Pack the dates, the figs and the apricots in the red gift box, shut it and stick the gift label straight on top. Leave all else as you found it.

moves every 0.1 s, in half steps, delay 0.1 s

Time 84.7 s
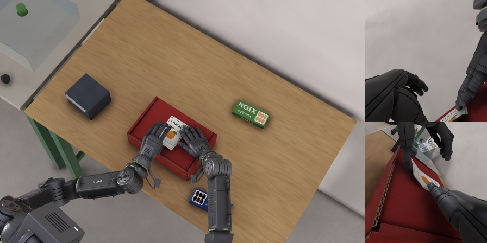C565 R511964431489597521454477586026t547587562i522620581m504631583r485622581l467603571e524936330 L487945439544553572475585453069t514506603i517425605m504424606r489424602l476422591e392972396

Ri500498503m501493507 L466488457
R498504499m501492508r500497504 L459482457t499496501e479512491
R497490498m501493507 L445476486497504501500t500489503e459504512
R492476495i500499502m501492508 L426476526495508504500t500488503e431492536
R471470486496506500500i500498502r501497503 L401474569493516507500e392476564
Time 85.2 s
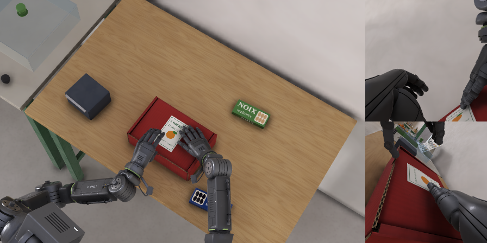C565 R511963431489597520454477586025t547587562i522620582m504629585r485622582l467603571e524936331 L481942432545553572475585453069t512507602i517425605m504424606r489424602l477423591e388974394

R447474475497512498500i500501499m501494507r501500500 L379472595495524508500t500495501e352454581
R432488468498516499500i500500499m500496504r500502497 L366470608496530507500e319434581
R435506468500514500500i500503496m500504496 L360472610500532504500e305414567
R453522477500510500500i500501498m499506494 L371474600502530501500e316406545
R475532486i500502498m499507493r500501499 L391478584503526499500
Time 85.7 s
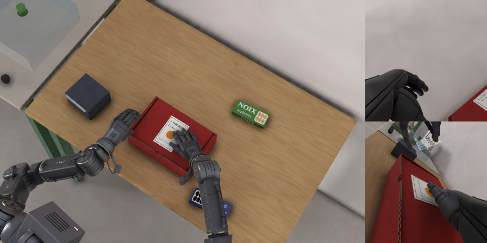C565 R503960427492598519460479589021t547587562i522619583m504622592r485621583l467603571e526935326 L459938449552558562463581455060t513497605i517425605m504424606r489424602l477423591e359965408

R490526493 L427484558
R496512495m500501499
R496490495m501499501e503492499 L484496511500504500500
R489472491497502501500e507482500
R472468477497510501500
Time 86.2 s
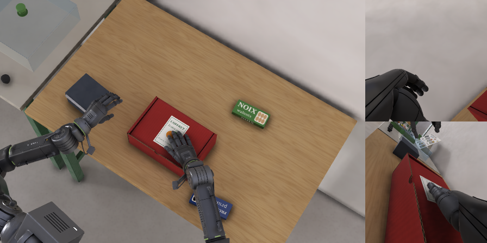C565 R500963426492598520463478590026t547587562i522621581m503631583r485622581l467603571e526937324 L445935460560557556458582461060t513497605i517425605m504424606r489424602l477423591e339953411

R454478461500516500500m500499501
R457504460500514500500
R467524469500510500500
R482530484
R491524492
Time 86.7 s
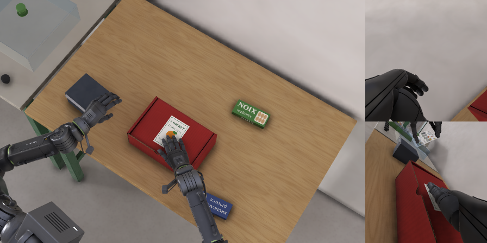C565 R493961420494598520470479593025t547587562i522621581m504629586r485622582l467603571e528936320 L444935460560557556458582461060t513497605i517425605m504424606r489424602l477423591e338953411

R495508497
R500488496
R512458489
R529428478m501498503
R560414455m500499501
